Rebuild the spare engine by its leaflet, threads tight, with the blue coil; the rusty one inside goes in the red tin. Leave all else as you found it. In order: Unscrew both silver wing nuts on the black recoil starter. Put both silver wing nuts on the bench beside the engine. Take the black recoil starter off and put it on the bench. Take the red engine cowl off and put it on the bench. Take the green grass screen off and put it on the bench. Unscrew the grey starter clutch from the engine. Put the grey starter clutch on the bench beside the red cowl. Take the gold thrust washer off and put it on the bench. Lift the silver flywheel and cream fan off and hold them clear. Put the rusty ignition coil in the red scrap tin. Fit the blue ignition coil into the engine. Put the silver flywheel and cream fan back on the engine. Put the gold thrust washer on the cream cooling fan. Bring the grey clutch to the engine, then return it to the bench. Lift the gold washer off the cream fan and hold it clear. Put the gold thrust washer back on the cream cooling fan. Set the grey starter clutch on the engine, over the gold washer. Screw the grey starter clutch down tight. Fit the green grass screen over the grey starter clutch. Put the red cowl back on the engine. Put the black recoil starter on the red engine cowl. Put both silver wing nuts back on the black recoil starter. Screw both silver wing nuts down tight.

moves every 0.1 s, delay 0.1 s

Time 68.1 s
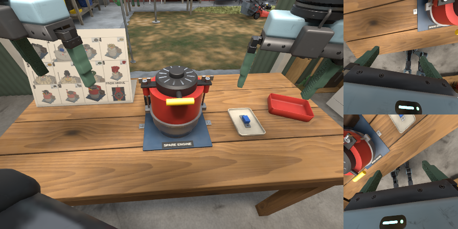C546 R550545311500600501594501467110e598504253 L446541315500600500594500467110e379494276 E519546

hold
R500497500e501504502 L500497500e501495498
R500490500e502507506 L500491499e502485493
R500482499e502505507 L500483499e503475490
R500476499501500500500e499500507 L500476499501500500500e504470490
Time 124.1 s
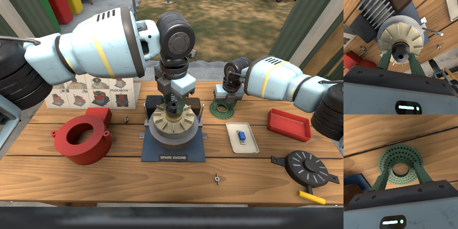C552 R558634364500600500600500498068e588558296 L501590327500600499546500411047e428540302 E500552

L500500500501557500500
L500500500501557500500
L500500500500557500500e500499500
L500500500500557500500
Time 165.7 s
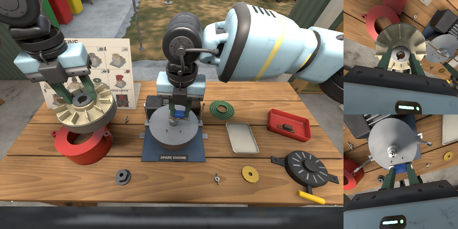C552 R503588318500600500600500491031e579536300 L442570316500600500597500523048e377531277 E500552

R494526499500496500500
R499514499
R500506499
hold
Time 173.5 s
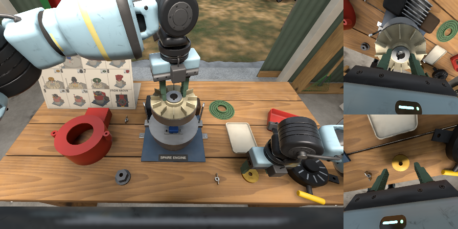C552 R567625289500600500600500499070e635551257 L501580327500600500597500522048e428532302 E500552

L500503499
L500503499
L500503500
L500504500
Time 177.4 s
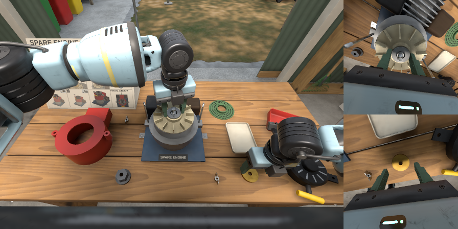C552 R567625289500600500600500499070e635551258 L501599328500600500597500522048e428542303 E500552

hold
L498511502
L497511501
L498511500
L498511499
L499511499
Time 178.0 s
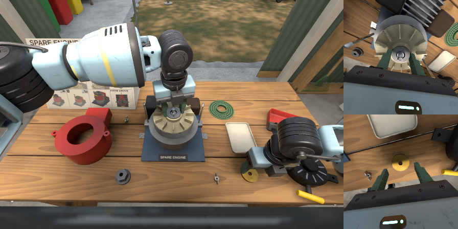C552 R567625289500600500600500499070e635551258 L501599328500600501597500522048e427542303 E500552

hold
L500511499
L501511499499500500500
L501511500
L501511501
L500511502
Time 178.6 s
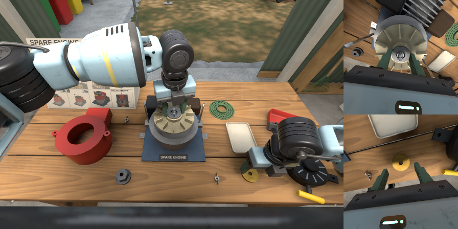C552 R567625289500600500600500499070e635551258 L501599328499600500597500522048e428542303 E500552

hold
hold
L499511501
hold
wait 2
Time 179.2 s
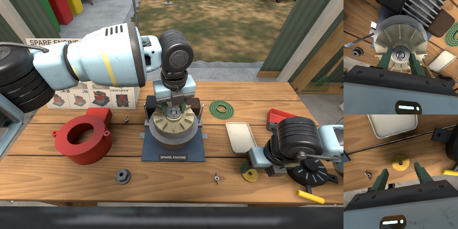C552 R567625289500600500600500499070e635551258 L501599328500600500597500522048e428542303 E500552

L499510501
L499507501
L499505500
L499503500
L499501500500501500500
hold
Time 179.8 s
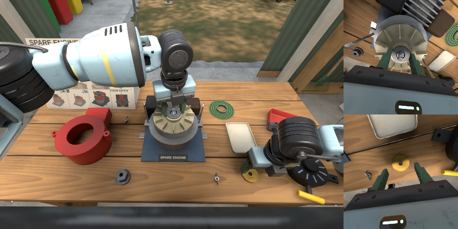C552 R567625289500600500600500499070e635551258 L501599327500600500598500522048e427542302 E500552

L500500500500501500500
L499500499
hold
L499500500
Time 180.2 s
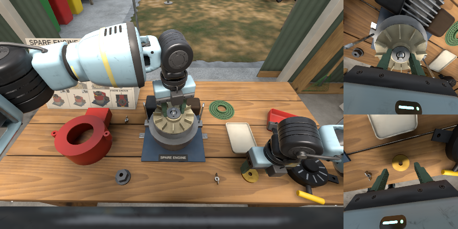C552 R567625289500600500600500499070e635551257 L501599327500600500598500521048e427542302 E500552

L500500501
hold
L501500502
L502500501
hold
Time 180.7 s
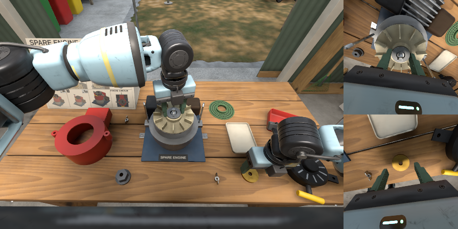C552 R567625289500600500600500499070e635551258 L501599327500600500598500521048e428542302 E500552

L502500500
hold
L502500499
L501500498
hold
L500499499
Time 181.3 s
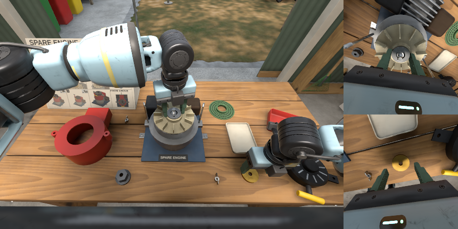C552 R567625289500600500600500499070e635551257 L501599327500600500598500521048e428542302 E500552

L498500499
L498500500
L498499501
L498500502
L498500503
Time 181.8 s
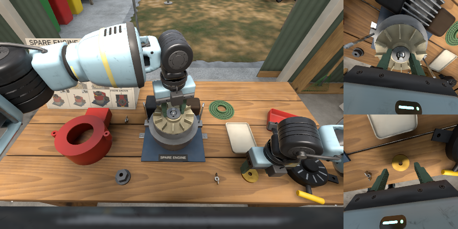C552 R567625289500600500600500499070e635551258 L501599327500600500598500521048e427542302 E500552

L499500504
L499499504
L499500504
L500500505
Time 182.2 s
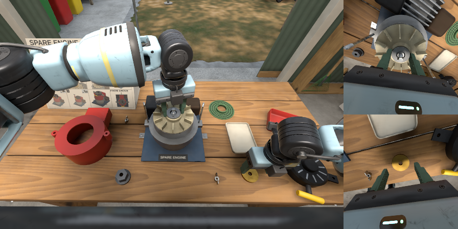C552 R567625289500600500600500499070e635551258 L501599327500600499598500521048e427542303 E500552

hold
L500500503501500500500
L500500502501501500500
L500500501
